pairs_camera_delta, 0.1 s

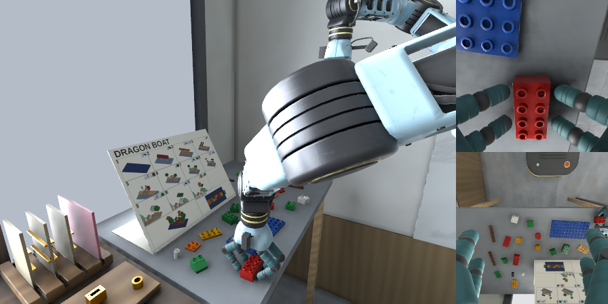R 311 -179 679, 1 97 26, -54 22 -81, 112, tips 19 -66 131, 19 66 131, -19 66 131, -19 -66 131. L 59 286 558, 0 97 26, 87 13 -48, 40, tips 19 28 112, 19 -28 113, -19 -28 113, -19 28 112. Base. Camera 421, 0 -97 -26

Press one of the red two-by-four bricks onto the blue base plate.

R: position x=+0 y=+0 z=+0 | L: position x=+0 y=+0 z=+0 rotation rx=+0.1 ry=+0.0 rz=+0.0 grip=-10 thumb thumb_x=+0 thumb_y=-9 thumb_z=-3 index index_x=+0 index_y=+8 index_z=-3 middle middle_x=+0 middle_y=+9 middle_z=-3 ring ring_x=+0 ring_y=-9 ring_z=-3
